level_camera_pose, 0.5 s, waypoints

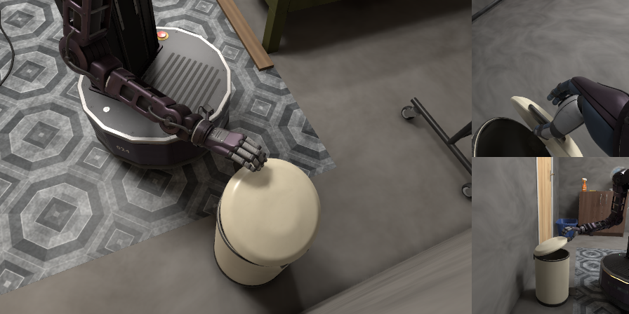R 93 675 365, 68 63 -37, 56 -77 -29, 48, tips 13 9 105, 18 70 105, 3 69 105, -11 70 102, -23 71 92. Camera 1137, 7 87 48, 100 -8 0
R523669341568563463556423471048t500500500i500500500m500500500r500500500l500500500

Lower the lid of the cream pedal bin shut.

R520688347573557462554418482048t500500499i500499500r500499500
